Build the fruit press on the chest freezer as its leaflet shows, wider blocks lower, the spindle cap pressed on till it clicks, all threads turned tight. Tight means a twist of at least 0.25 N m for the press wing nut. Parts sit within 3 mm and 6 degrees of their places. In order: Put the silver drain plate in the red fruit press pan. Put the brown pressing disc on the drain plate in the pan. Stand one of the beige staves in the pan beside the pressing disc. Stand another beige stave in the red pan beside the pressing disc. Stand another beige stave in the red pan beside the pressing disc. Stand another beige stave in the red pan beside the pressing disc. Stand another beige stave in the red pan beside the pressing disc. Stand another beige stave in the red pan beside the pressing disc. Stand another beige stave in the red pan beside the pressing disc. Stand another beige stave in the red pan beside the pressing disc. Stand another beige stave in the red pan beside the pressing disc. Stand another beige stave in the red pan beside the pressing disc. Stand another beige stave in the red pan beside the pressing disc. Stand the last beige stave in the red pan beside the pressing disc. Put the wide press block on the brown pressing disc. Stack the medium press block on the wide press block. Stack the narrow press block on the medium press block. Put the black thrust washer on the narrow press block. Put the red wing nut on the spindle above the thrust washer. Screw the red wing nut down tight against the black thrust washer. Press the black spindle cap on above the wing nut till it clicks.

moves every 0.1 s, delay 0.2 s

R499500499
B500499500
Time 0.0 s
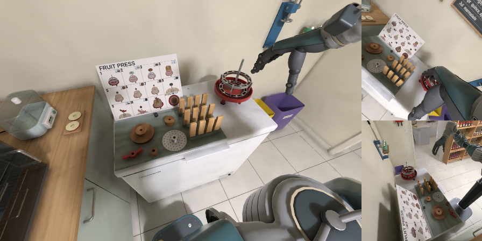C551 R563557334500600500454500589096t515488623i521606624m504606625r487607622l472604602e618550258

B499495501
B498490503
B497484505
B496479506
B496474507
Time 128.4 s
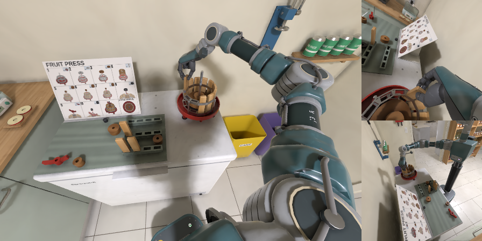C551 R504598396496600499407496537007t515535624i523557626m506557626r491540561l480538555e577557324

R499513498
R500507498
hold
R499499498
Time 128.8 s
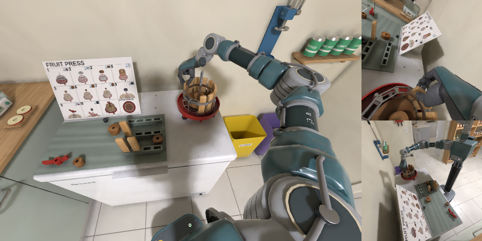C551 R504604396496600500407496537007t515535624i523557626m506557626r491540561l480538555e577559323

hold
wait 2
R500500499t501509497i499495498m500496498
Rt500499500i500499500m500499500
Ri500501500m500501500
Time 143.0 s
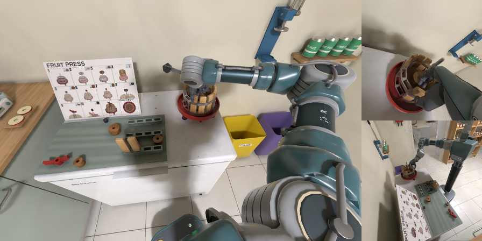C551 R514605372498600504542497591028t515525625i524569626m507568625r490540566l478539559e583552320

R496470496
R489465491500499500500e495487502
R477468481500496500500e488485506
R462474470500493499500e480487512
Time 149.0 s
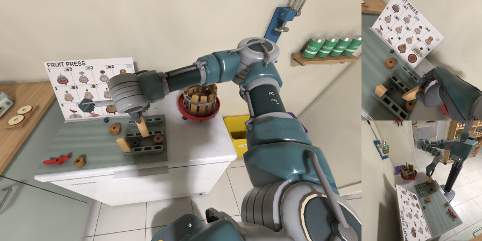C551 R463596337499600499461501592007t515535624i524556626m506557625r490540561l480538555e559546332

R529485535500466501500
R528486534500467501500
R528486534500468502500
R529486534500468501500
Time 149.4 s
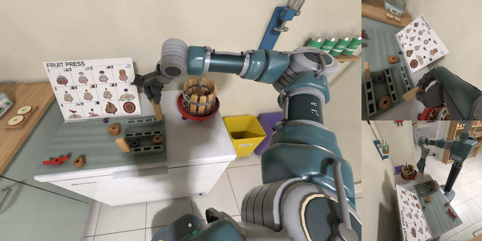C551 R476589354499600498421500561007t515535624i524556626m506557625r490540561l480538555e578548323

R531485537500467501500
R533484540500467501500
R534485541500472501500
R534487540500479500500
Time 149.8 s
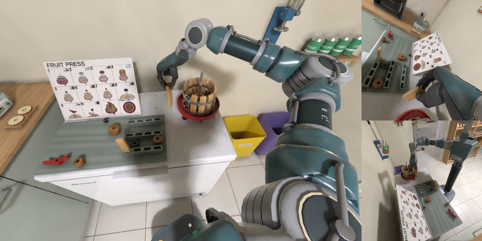C551 R489583370497600497402498518007t515535624i524556626m506557625r490540561l480538555e578550323

R526494530500488500500
R516502518
R507504507501499499500
hold
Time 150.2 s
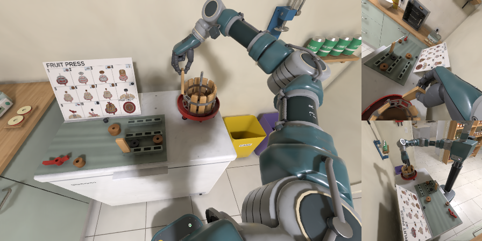C551 R501580385496600496400495492007t515535624i524556626m506557625r490540561l480538555e571551327

hold
R499499498
hold
R500499498
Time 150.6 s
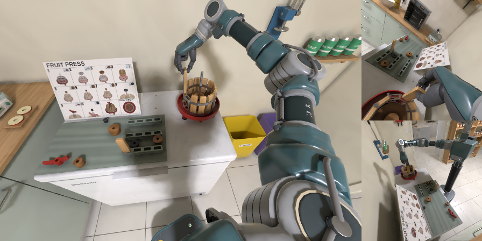C551 R502580387497600496400496491007t515535624i524556626m506557625r490540561l480538555e571551327

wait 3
R500500498
R500501498
R500503498
R499505498
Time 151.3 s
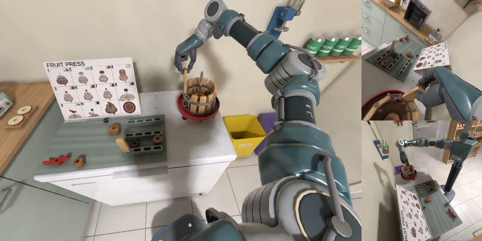C551 R503581386497600496400496491007t515535624i524556626m506557625r490540561l480538555e571551327

R499508498
R500510498
R500516498
R500522499500500501500
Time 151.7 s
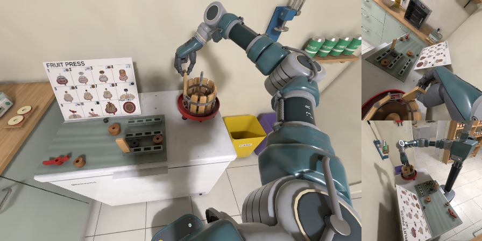C551 R502584386497600496400496491007t515535624i524556626m506557625r490540561l480538555e572552327

R500528499
R501530498
R500527498
R499521498
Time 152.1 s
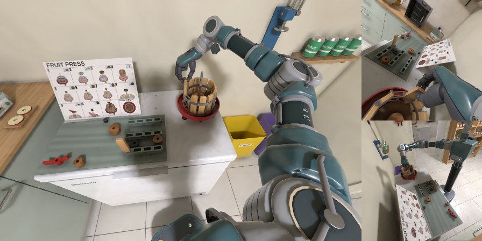C551 R503596387496600496400495491007t515535624i524556626m506557625r490540561l480538555e573557326

R499517498
R499513498
R500507498
hold
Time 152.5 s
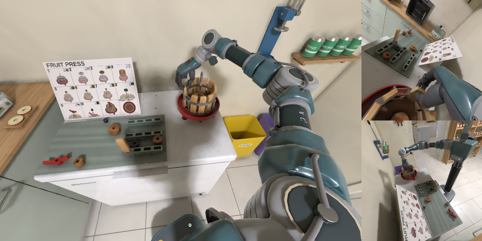C551 R503604387496600496400495492007t515535624i524556626m506557625r490540561l480538555e573560326

hold
hold
R499500499t501508497i499495498m500496498
Rt499500500i500499500m500499500
R499500498t500499500i500501500m500501500
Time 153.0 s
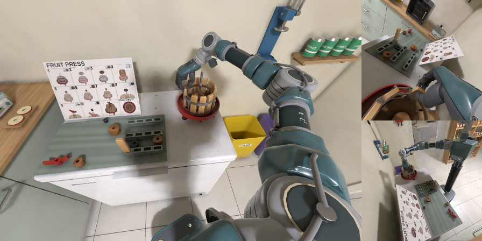C551 R503605387496600496400495492007t515534624i524556626m506557625r490540561l480538555e573561326

R500500498t500499500i500502500m500502500
Rt500499500i500503500m500503500
R500497498t500498500i500503500m500503500
R499486498t500492500i500510500m500508500r500500502l500500501
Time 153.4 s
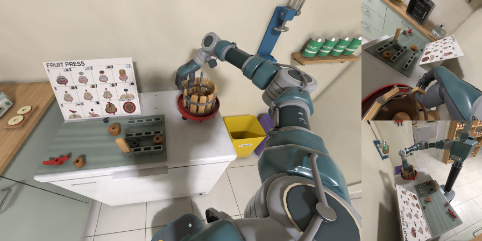C551 R503605387496600496400495492011t515532624i524559626m506559625r490540561l480538555e573561326

R498475497t500493500m500508500l500500503e499489502
R494468492500501500500
R487465485500504500500t500499500r500500502l500500503
R474470472500512500500r500500502l500501502
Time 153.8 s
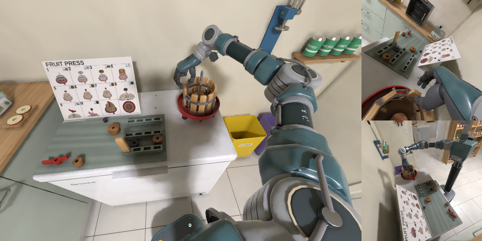C551 R502594385496600496400495492027t515525624i524568626m506568626r491540563l479538557e574555326

R463479461501520499500
R458487455501526499500r499500502e514490492
R458492455500529500500l500500501e506488496
R459497458500530501500e499489500
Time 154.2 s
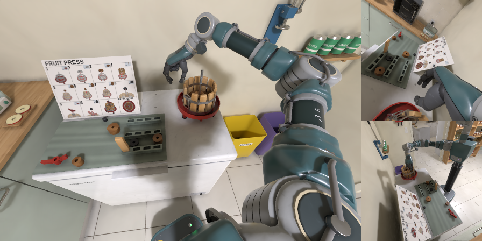C551 R488586371497600498402497518028t515525624i524568626m506568626r490540565l479539559e579552323

R461501460500531500500
R462501461500532500500
R462503460500532500500
R461506459500533499500
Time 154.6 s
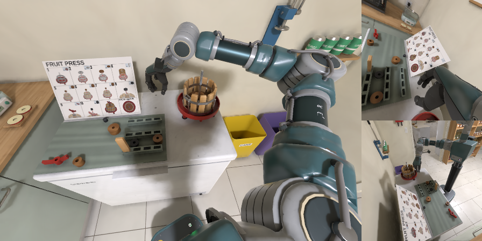C551 R472586354497600499420498560028t515525624i524568626m506568626r490540566l479539560e574547325

R458508458499534499500
R456512456499534499500
R456518455500532499500
R458523457500527499500
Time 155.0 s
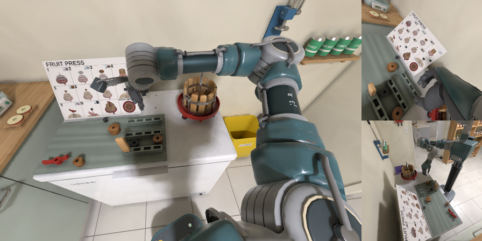C551 R455590337498600499457500590028t515525624i524568626m506568626r490540566l479539560e548543334

R464530462500520500500
R474534471500513500500e450516495
R486531483
R495521493
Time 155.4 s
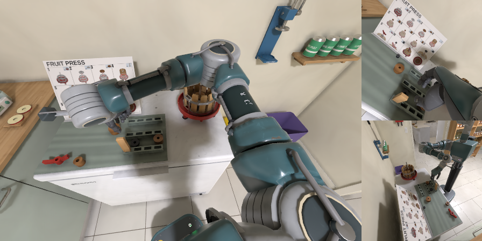C551 R441602321499600500487500599028t515525624i524568626m506568626r490540566l479539560e519548334

R499510497
hold
hold
R499508499t500505500i500494500m500495500
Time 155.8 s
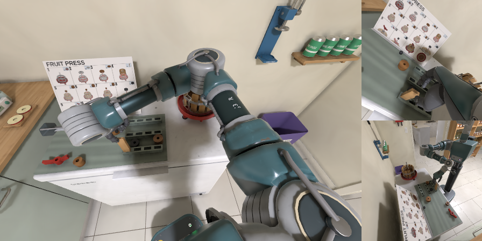C551 R439608319499600499488501599028t515525624i524568626m506568626r490540566l479539560e516551334

R499516499499500500500i500493500m500494500
R499519499t500505500i500493500m500494500
R499515500t500505500i500493500m500494500
R500509499t500504500i500493500m500494500
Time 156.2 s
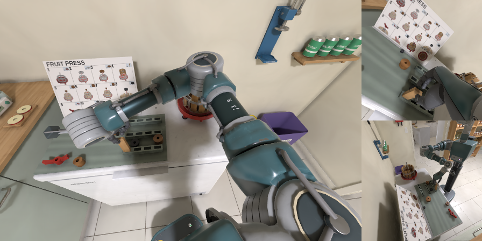C551 R439613320499600498488502599017t515530624i524562626m506563626r490540566l479539560e516555334

Rt500504500i500493500m500494500
Ri500494499m500494499
Rt500504499i499496499m500498499
Rt501511497i498494498m499497498r500501498l500500498
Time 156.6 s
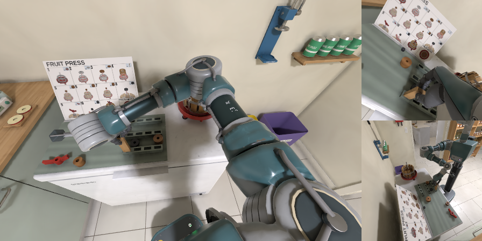C551 R439615320499600498488502599009t515532625i525556627m507557626r490540566l479539560e516556334

Rt502518494i498492497m499495497r500500497l501500497
Rt502519493i498491496m499492496
Rt502519493i498489496m500491496r500500497l501501497
Rl501499498
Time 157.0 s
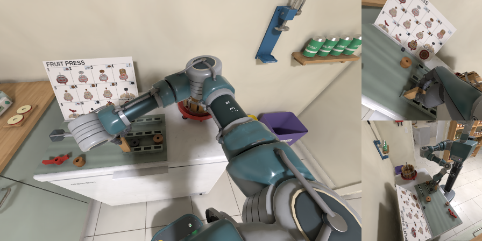C551 R439615320499600498488502599007t515534624i524555626m506557625r490540564l479539557e516556334

Ri497489496l501499498
hold
Ri497491497
hold
Rt503518494
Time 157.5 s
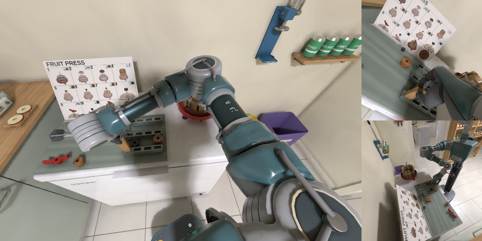C551 R439615320499600498488502599006t515534624i524555626m507556625r490540562l479538555e516556334

hold
hold
hold
hold
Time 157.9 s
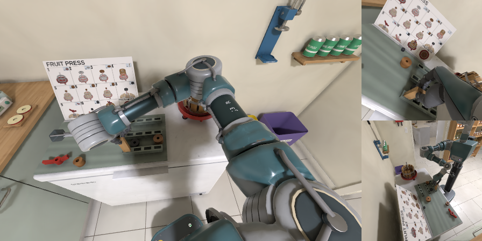C551 R439615320499600498488502599007t515534624i524556627m507556625r490540562l479538555e516556334

R499485499e500490500
R499471499
R499466498
R500472498
R500482499
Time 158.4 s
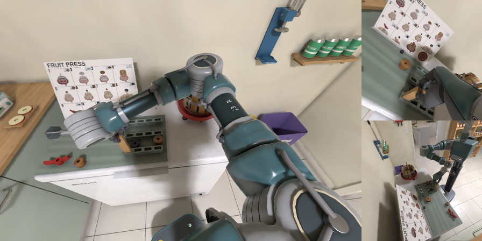C551 R439609320499600498488502599007t515534624i524556627m507556625r490540562l479538555e516552334

hold
hold
R499500498
hold
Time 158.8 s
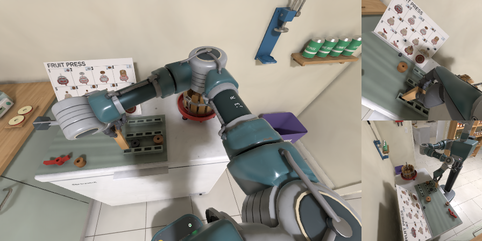C551 R439603320499600498488502599007t515534624i524556627m507556625r490540562l479538555e516550334

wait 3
R499500498
hold
hold
R500500499
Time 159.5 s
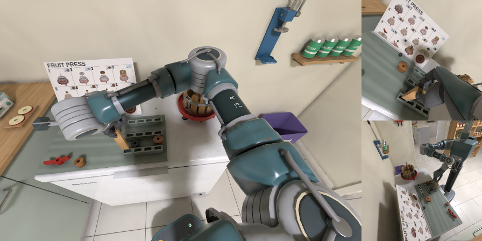C551 R439603320499600498488502599007t515534624i524556627m507556625r490540562l479538555e516550334

R505498503500501500500
R514495510
R526489520500505500500
R537485530500513500500e539481504
R545482537501520500500e542472501
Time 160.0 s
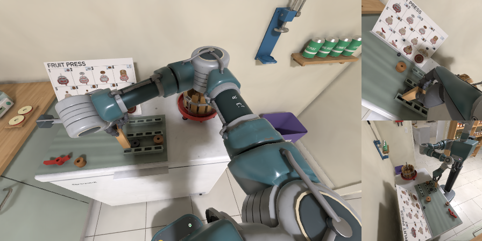C551 R443602323499600498489502599007t515534624i524556627m507556625r490540562l479538555e523549335

R548481539501525500500e540469497
R549481540501528500500e535467493
R549480540501531500500e533468491
R549480540501532500500e528469489
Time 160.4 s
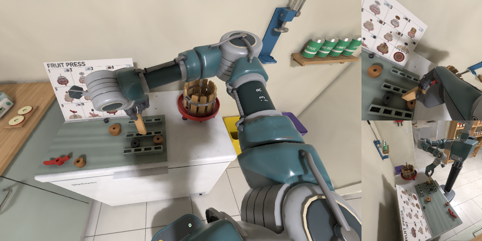C551 R462595339498600499521501598007t515534624i524556627m507556625r490540562l479538555e540536334

R550481540501532499500e523472488
R550481540501530499500e522477488
R549481540501527499500e521489491
R547483539501521499500e521498494
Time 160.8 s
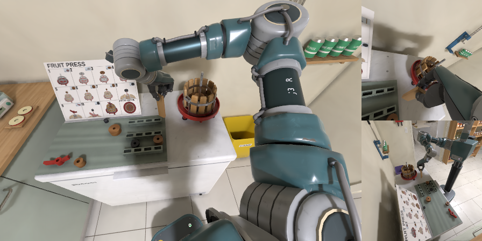C551 R483587357498600501563500578007t515534624i524556627m507556625r490540562l479538555e551525329

R545487536501515499500
R536493528501508499500
R522500517501503499500
R510503508
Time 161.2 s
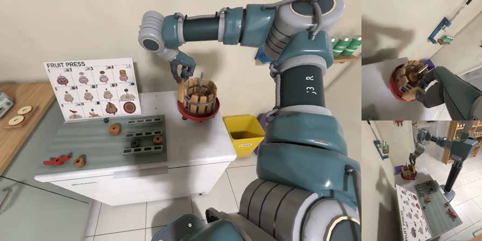C551 R503581374499600502582500557007t515534624i524556627m507556625r490540562l479538555e560525326

hold
hold
R499500498
hold
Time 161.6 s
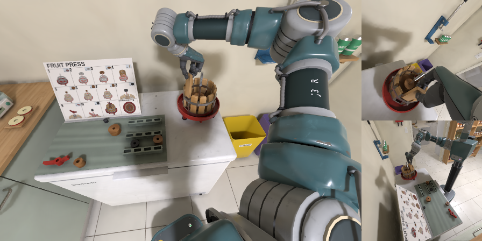C551 R507582378500600502582499557007t515534624i524556627m507556625r490540562l479538555e561526326

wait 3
R500500498
R500501499
R500503499
R499505499
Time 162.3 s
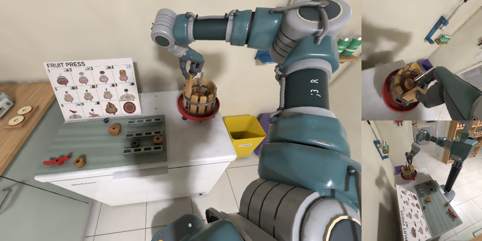C551 R507582378500600502582499557007t515534624i524556627m507556625r490540562l479538555e561526326

R499507498
R499510498
R500516498
R500522498501500500500e499507503
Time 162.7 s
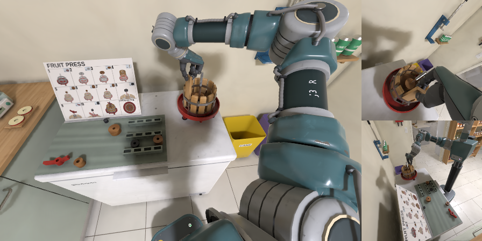C551 R507585378500600502582499557007t515534624i524556627m507556625r490540562l479538555e561528327

R499528497e496508504
R499529497
R499527498
R500521499
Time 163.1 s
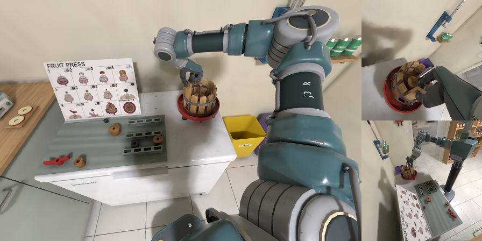C551 R507596378500600503583498556007t515534624i524556627m507556625r490540562l479538555e560531328

R500517499
R500513498
R499507498
hold
